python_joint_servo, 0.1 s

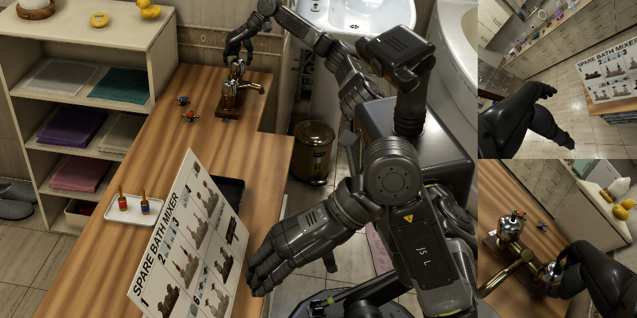R joints 136 107 -100 66 91 -80 -36, 295 -751 916, 0 0 -100, 100 -10 0, 39, tips 15 10 125, 15 84 126, 7 43 74, -10 40 66, -22 40 59. L joints 130 66 -60 93 89 -115 27, 406 392 1215, 0 0 -100, -100 0 0, 96, tips 15 12 123, 21 -106 124, 4 -106 125, -13 -107 122, -28 -104 102. Torso joints 195. Base. Camera 579 870 1838, -14 -76 -64, -99 16 2
right.servo_j([2.377, 1.861, -1.746, 1.144, 1.587, -1.388, -0.633])
right.gripper.move(0.039)
right.move_thumb(0.015, 0.010, 0.125)
right.move_index(0.015, 0.084, 0.126)
right.move_middle(0.007, 0.043, 0.074)
right.move_ring(-0.010, 0.040, 0.066)
right.move_little(-0.022, 0.040, 0.059)
left.servo_j([2.260, 1.143, -1.041, 1.625, 1.551, -2.009, 0.467])
left.gripper.move(0.096)
left.move_thumb(0.015, 0.012, 0.123)
left.move_index(0.021, -0.106, 0.124)
left.move_middle(0.004, -0.106, 0.125)
left.move_ring(-0.013, -0.107, 0.122)
left.move_little(-0.028, -0.104, 0.102)
torso.move(0.195)
base.move(0.000, 0.000, 0.000)

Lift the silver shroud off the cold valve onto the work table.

right.servo_j([2.376, 1.859, -1.746, 1.146, 1.587, -1.387, -0.629])
right.move_thumb(0.015, 0.011, 0.125)
